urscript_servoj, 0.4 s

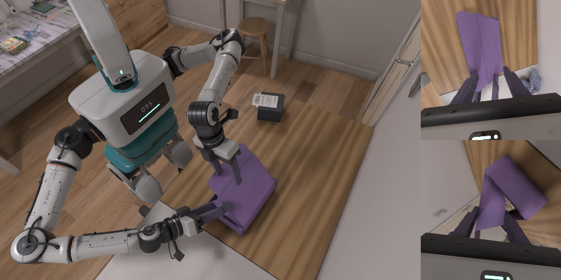R joints 77 60 -94 107 -34 22 -120, 508 -69 907, 32 88 -34, -73 1 -68, 63. L joints 120 7 -99 80 -73 86 -20, 500 -15 1024, 25 0 -97, 97 -1 25, 65. Torso joints 281. Base. Camera 739 -297 1728, -43 41 -81, 78 62 -10
servoj([1.3381, 1.0551, -1.6352, 1.8697, -0.5858, 0.3860, -2.0920]) # right
rq_move(130) # right
servoj([2.1008, 0.1285, -1.7284, 1.3932, -1.2754, 1.5060, -0.3435]) # left
rq_move(126) # left
set_torso([0.281])
set_base([0.000, 0.000, 0.0000])

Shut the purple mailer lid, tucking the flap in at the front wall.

servoj([1.3380, 1.0530, -1.6351, 1.8659, -0.5840, 0.3895, -2.0902]) # right
rq_move(139) # right
servoj([2.0477, 0.1577, -1.7679, 1.5391, -1.3351, 1.4212, -0.2376]) # left
